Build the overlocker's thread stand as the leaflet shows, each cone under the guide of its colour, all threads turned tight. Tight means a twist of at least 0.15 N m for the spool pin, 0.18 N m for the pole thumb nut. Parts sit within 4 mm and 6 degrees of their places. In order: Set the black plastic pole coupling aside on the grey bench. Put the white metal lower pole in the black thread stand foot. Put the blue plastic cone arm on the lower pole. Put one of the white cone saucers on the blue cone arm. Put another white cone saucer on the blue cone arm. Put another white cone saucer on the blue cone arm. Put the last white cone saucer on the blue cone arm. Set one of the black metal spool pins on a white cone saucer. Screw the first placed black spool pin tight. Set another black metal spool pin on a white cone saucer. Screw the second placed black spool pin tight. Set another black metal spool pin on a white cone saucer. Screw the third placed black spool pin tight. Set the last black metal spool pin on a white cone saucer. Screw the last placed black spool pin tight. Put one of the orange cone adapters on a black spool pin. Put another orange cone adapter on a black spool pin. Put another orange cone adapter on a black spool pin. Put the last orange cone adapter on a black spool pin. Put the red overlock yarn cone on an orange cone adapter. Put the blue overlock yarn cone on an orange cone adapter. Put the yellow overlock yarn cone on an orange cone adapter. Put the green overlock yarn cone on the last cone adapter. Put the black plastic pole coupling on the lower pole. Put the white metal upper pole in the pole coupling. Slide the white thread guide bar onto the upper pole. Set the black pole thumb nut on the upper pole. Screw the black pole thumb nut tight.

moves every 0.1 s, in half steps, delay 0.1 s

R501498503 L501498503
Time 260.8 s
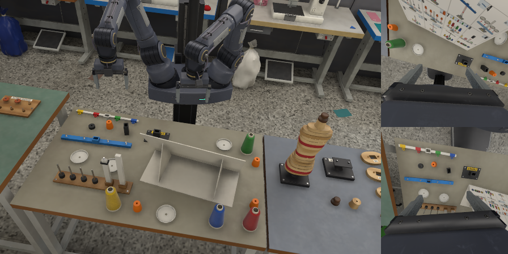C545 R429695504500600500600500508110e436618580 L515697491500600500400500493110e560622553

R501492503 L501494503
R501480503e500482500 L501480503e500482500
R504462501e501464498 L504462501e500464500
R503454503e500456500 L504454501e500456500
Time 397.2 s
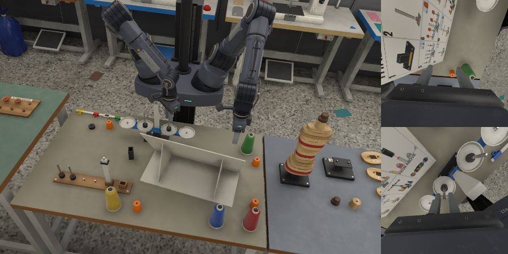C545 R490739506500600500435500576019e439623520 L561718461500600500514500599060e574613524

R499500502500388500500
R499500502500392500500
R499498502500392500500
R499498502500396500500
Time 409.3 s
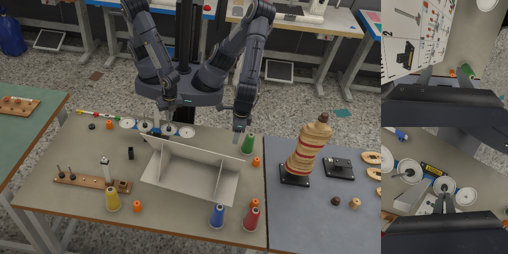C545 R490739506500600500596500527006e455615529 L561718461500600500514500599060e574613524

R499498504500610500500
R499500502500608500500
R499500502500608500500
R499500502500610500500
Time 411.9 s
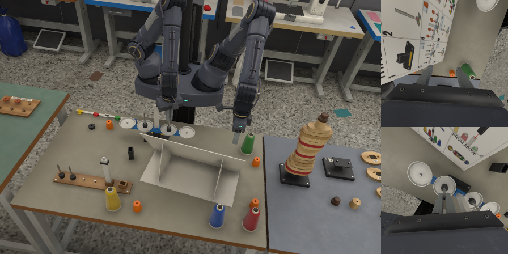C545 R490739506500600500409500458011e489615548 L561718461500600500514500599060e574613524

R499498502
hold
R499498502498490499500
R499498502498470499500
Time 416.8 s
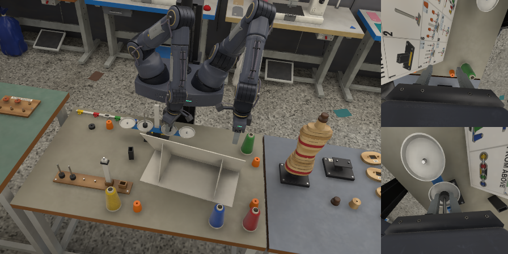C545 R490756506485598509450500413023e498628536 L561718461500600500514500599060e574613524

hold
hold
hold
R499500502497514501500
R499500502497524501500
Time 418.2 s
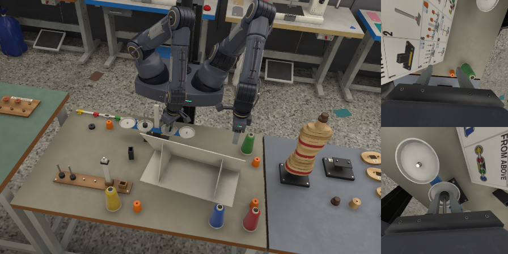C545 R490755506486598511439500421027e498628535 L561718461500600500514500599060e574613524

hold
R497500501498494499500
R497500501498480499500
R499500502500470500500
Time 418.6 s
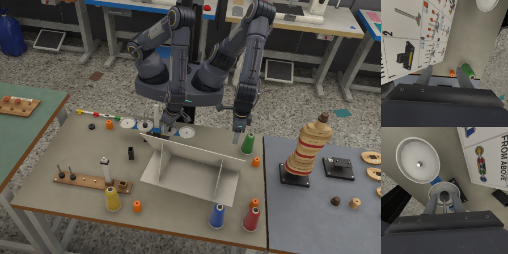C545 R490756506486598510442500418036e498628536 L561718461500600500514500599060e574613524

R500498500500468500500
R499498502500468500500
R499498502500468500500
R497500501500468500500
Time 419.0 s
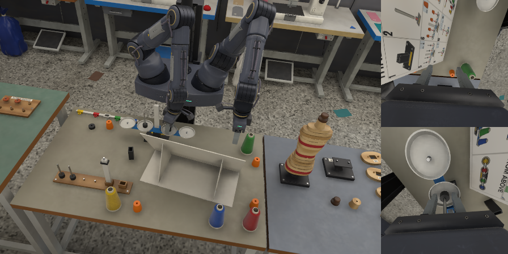C545 R490756506484598506464500407036e498627536 L561718461500600500514500599060e574613524

R497500501500468500500
R499498502500476500500
R499498502
R499500504500498500500
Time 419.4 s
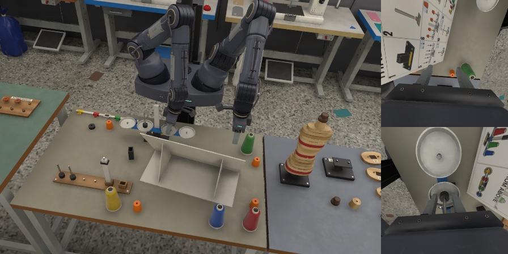C545 R490755506483598503483500401036e498627536 L561718461500600500514500599060e574613524

hold
R497498501500500500464
hold
hold
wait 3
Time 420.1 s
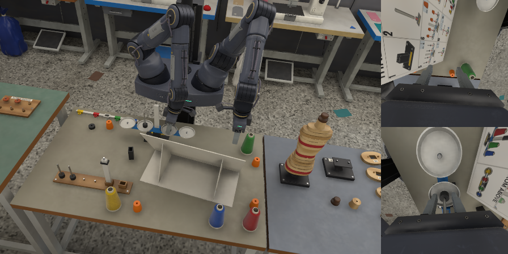C545 R490755506482598503483500401036e497626536 L561718461500600500514500599060e574613524

hold
hold
hold
hold
R499500502498506499500
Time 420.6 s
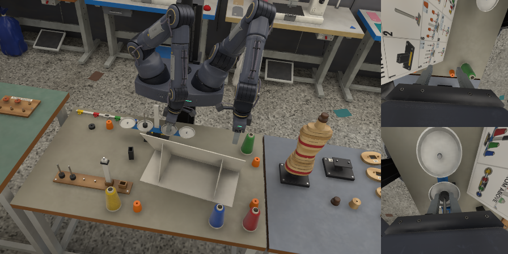C545 R490755506482598503483500401023e497626536 L561718461500600500514500599060e574613524

R499500502498520499500
R499500502500522500500
R499500502500512500500
hold
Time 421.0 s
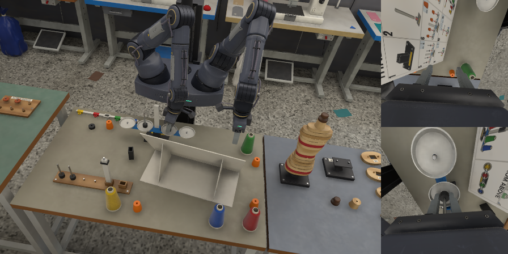C545 R490755506483598505472500404023e498627536 L561718461500600500514500599060e574613524

hold
hold
R499500502501514498500
R499500502501526498500
R499500502498518499500
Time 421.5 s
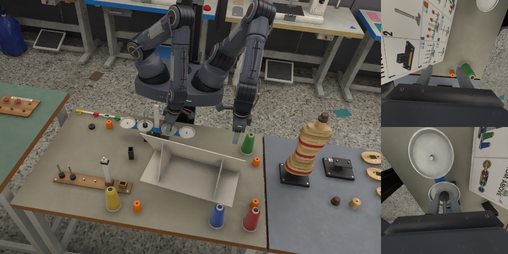C545 R490755506484598507465501406023e498627536 L561718461500600500514500599060e574613524

R499500502498506499500
hold
hold
R499500502500514500500
R499500502500526500500
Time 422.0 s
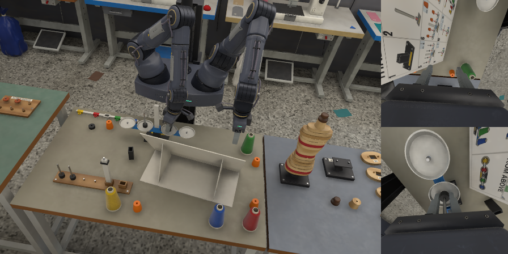C545 R490755506484598507460500408023e498627536 L561718461500600500514500599060e574613524

R499500502500520500500
hold
hold
R499500504500506500500
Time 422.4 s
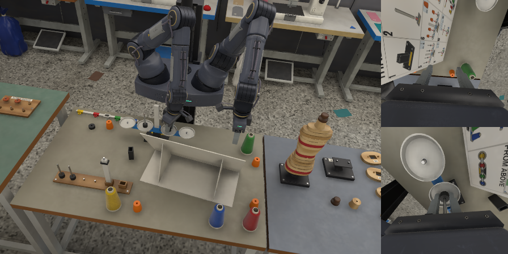C545 R490756505485598509449500414023e499628536 L561718461500600500514500599060e574613524

R499500504500512500500
hold
hold
hold
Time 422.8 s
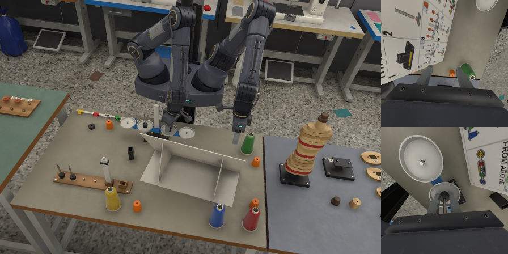C545 R490756505485598509445500416023e499628536 L561718461500600500514500599060e574613524

R498500506501502498513
hold
hold
hold
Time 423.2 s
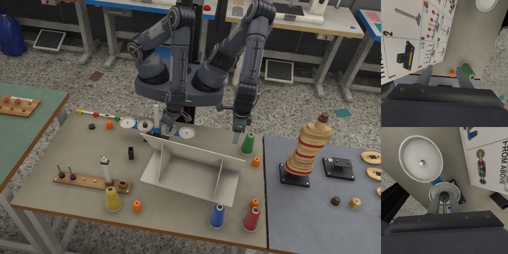C545 R490755505486599509445500416023e499628536 L561718461500600500514500599060e574613524

hold
hold
R498490499
R498476499
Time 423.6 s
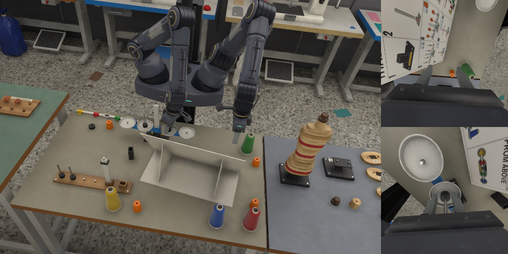C545 R490755506486598510445500417036e499628536 L561718461500600500514500599060e574613524

R499454502
R499426504e476454544
R499408504e467446556
R499398502e463448560
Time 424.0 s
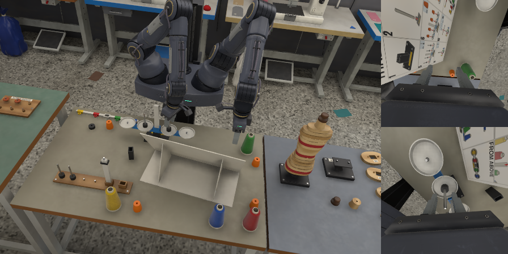C545 R490743506486599510445500417036e495622542 L561718461500600500514500599060e574613524

R499394502e460452562
R497392501e457458558
R489400496499496502506e455464549
R476414486499486502500
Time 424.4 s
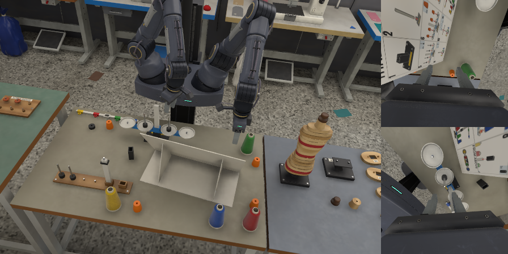C545 R490720506486599509445500416036e486611555 L561718461500600500514500599060e574613524

R462440476500468500500
R450474469501444498500
R441502463499430497500
R437518459499426497500
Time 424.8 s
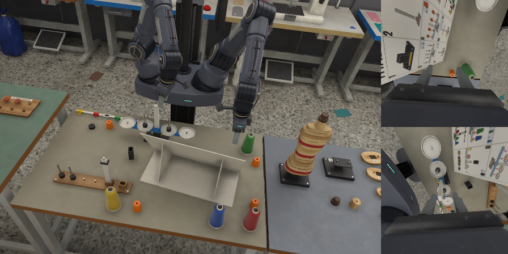C545 R481711500485599505474500404042e475606558 L561718461500600500514500599060e574613524

R434526456500426496500
R432528455500424496500
R431528457501424498500
R432528455501424498500
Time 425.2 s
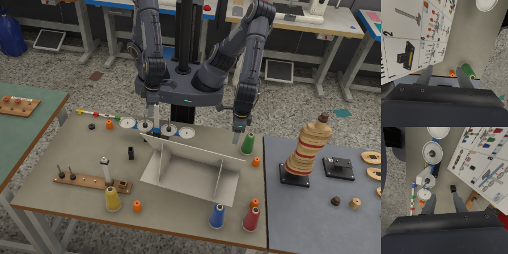C545 R467716490487599496529500404042e464605550 L561718461500600500514500599060e574613524

R432528455501424496500
R433526458501426496500
R433526458501426496500
R433526458501426498500
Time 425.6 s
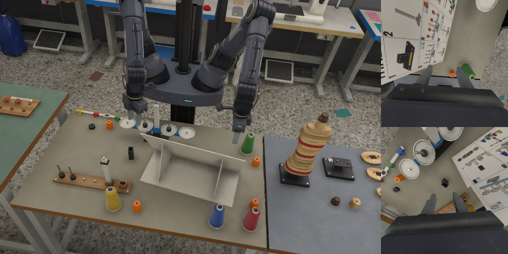C545 R452723479493599492576500436042e450608540 L561718461500600500514500599060e574613524

R434528460503426499500
R433528458503424499500
R431528457503424499500
R432528460502426501500
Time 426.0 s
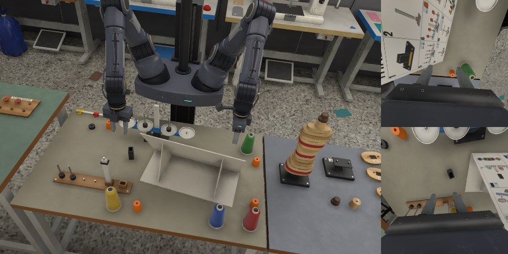C545 R437729469499600492599500487042e435615532 L561718461500600500514500599060e574613524

R434528460502424501500
R432528460504422501500
R434526460504426501500
R432526460502426501500
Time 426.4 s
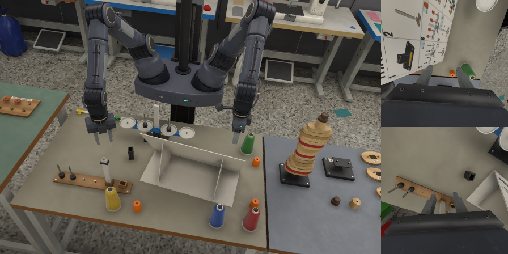C545 R422735460502600496590500543042e422625524 L561718461500600500514500599060e574613524

R432526460501426503500
R430528459501424503500
R432528460501426503500
R430528459500424504500
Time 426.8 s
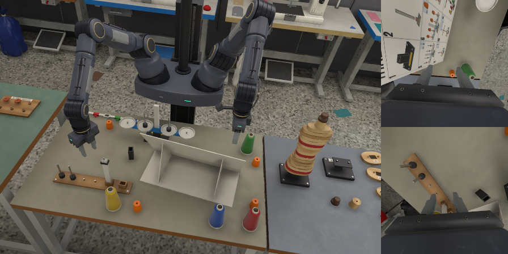C545 R407742451503600499553499585042e412638518 L561718461500600500514500599060e574613524

R434526460499426504500
R436524461499430504500
R448520468499444504500
R465514479499460502500
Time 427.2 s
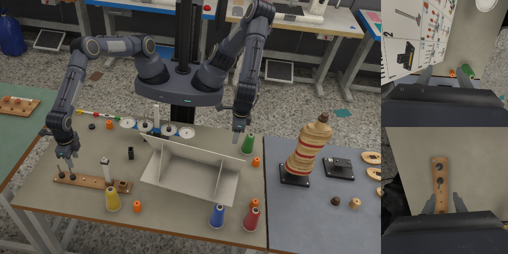C545 R393748442501600500503500600042e406654512 L561718461500600500514500599060e574613524

R482506491499478502500
R494500498
hold
hold
hold
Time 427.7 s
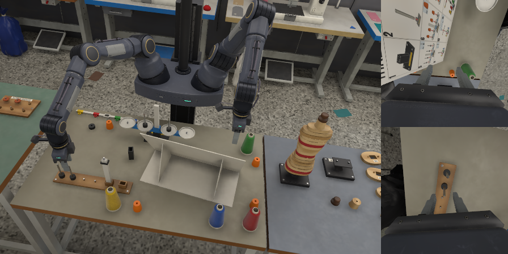C545 R389749439500600500488500599042e405661510 L561718461500600500514500599060e574613524

hold
R502498501500498500500
hold
R504498501
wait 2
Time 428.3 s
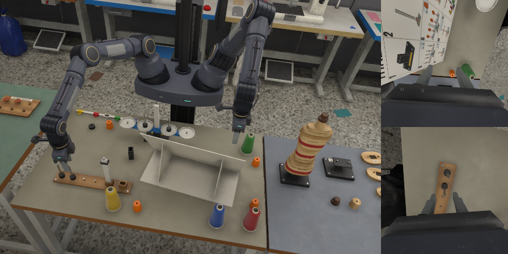C545 R389749439500600500488500599042e405661510 L561718461500600500514500599060e574613524

R499510502
R499526502
R501550503
R501566503
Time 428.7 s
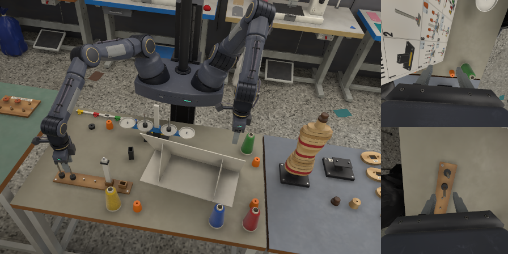C545 R389752439500600500488500599042e405662510 L561718461500600500514500599060e574613524

R501570503
R499562502
R501544503
R501526503
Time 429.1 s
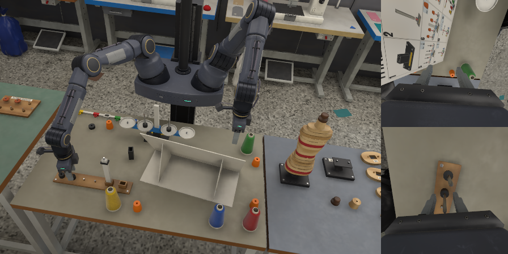C545 R389767439500600501488500599042e405672507 L561718461500600500514500599060e574613524

R501510503
hold
hold
R502498501500500500460
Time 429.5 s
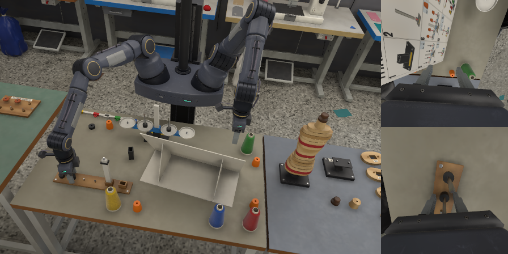C545 R389771439500600500488500599042e405675507 L561718461500600500514500599060e574613524

R502498501500500500460
R501498503500500500460
hold
hold
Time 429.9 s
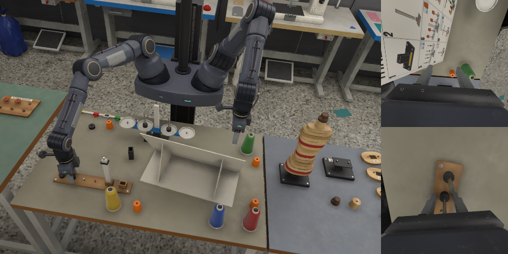C545 R389771439500600501488499599036e405675507 L561718461500600500514500599060e574613524

R501498503498500499472
hold
hold
hold
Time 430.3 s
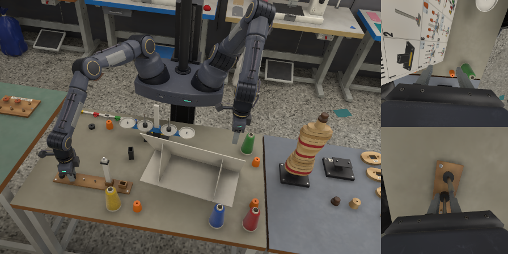C545 R389771439500600500488500599023e405674507 L561718461500600500514500599060e574613524

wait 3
R500486500 L509508506500490500500
R500474500 L519520507499476502500
R501464503 L534538512500458504500
R501452503 L549556518500440506500
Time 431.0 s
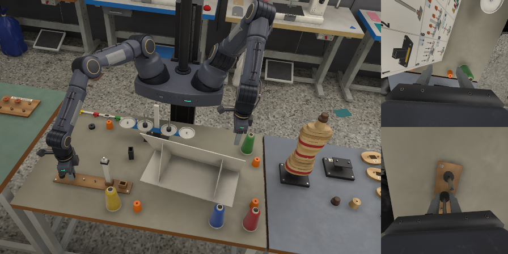C545 R389767439500600500488500599023e405673507 L563721462499600500502500600060e574613524

R502430501 L556566521498430506500
R501410503 L559566519498426506500
R503396503 L560568518498424506500
R507396505 L560568518496426505500
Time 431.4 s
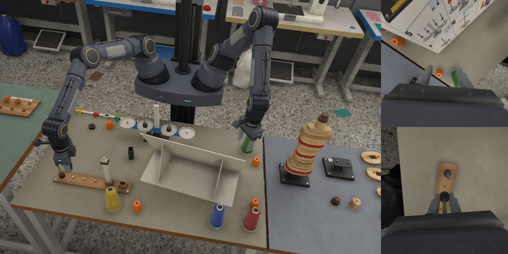C545 R389751439500600499488501599023e405663510 L576736466495600497449500586060e577617520

R521402513502498501500 L559566519494426504500
R535414521502494501500 L560564518494426504500
R542436524500482500500 L560566518494428504500
R544464524500470500500 L554560515495436502500
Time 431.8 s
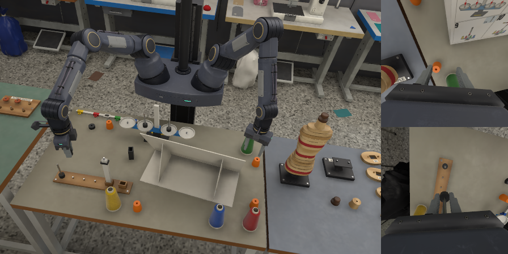C545 R395731442500600500484500599023e407648515 L589751470495599490411500545060e581623513

R552480527500464500500 L538544513496452500500
R559486530501464498500 L525524508496470500500
R564492534501464498500 L511510504498486499500
R569498537500462500500
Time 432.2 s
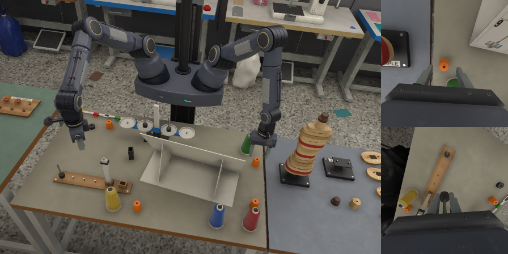C545 R407727448500600500458500591023e408639520 L597760472498599486401500514060e586630510

R569500537500462500500
R571500537500464500500
R569500537500464500500
R569500537500464500500
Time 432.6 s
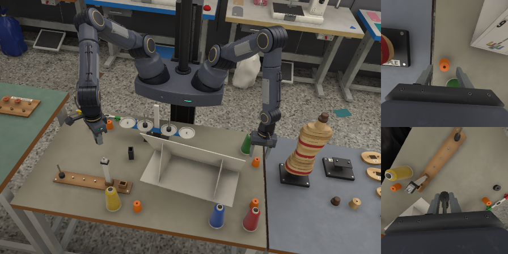C545 R422727456500600500434500575023e411632524 L597760472498599486401500514060e586630509

R569502537501464498500
R571500537501464498500
R571500537500464500500
R569500537500464500500
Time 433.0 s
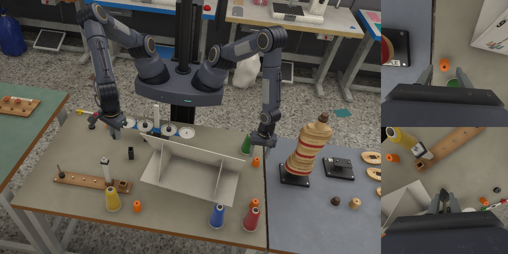C545 R438727464500600500416500555023e413628526 L597760472498599486401500514060e586630509

R569500537500462500500
R569500537500464500500
R571500537501464498500
R569500537501464498500
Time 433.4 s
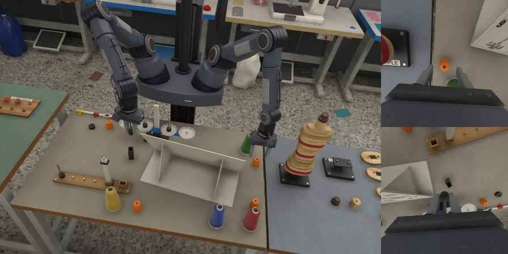C545 R453728471500600500404500529023e417626526 L597760472498599486401500514060e586630509

R569500537500464500500
R569500537500462500500
R567500536500464500500
R571502537501464498500
